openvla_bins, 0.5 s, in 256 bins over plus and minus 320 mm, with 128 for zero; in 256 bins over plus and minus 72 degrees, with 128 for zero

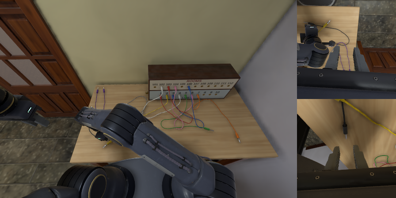R -177 214 683, 49 61 63, 19 -77 60, 28. L -388 85 427, 1 53 85, -100 -3 3, 29. Base. Head 0 52. Camera 773, 0 -61 -79

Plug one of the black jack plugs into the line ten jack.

135 145 147 128 129 129 66 128 128 128 128 128 128 67 128 128 128 128 128
